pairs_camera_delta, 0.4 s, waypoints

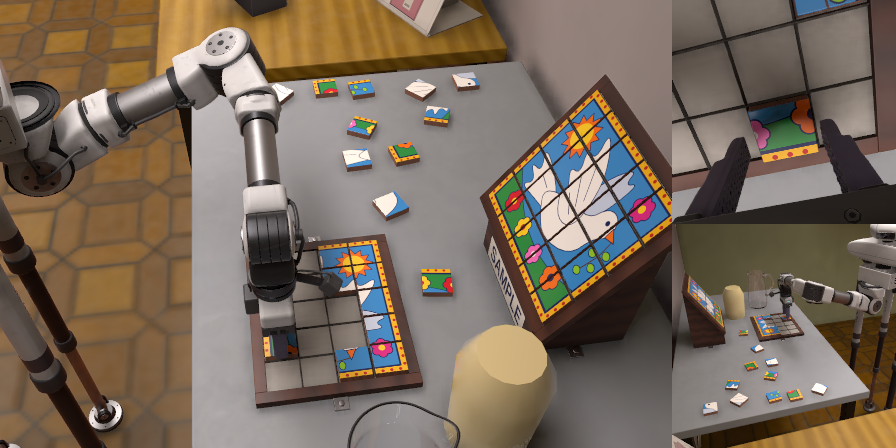R -89 171 1094, 0 69 73, 14 72 -68, 59. Base. Camera 960, -1 -68 -73

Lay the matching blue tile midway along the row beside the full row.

position x=+0 y=-15 z=-16 | base forward=+0 left=+0 turn_left=+0.0
